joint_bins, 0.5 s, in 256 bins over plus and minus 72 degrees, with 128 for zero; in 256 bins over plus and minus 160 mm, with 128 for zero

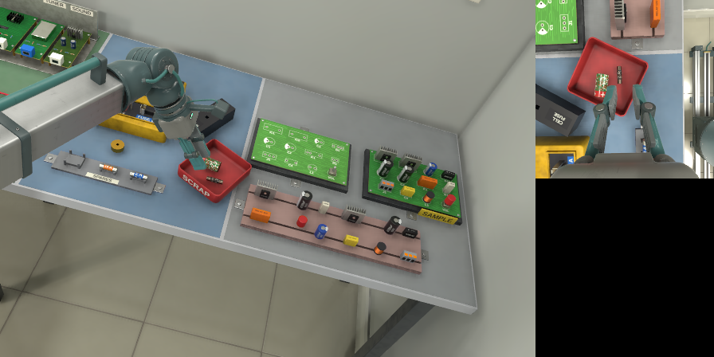R joints 24 84 166 166 -28 -72 -109, 769 -439 83, 1 -50 -87, -100 -1 -1, 23. Torso joints 652. Camera 56 -510 895, 66 -7 -75, 16 -96 23

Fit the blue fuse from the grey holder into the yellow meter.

118 125 107 107 126 126 139 62 128
